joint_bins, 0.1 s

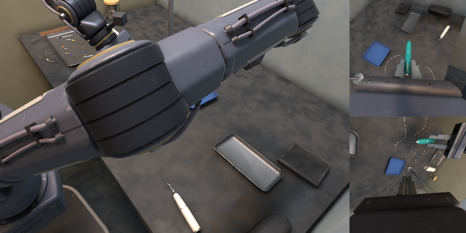R joints 45 38 52 62 -8 85 -25, 549 -295 243, 13 64 -76, -43 72 54, 3. L joints -12 40 36 105 128 -22 3, 435 -156 158, 29 -61 -74, -95 -30 -13, 17. Torso joints 449. Camera 104 -582 561, 53 47 -71, 70 -71 5

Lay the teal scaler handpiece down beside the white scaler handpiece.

126 126 122 121 122 129 134 1 113 138 124 115 127 121 139 0 128
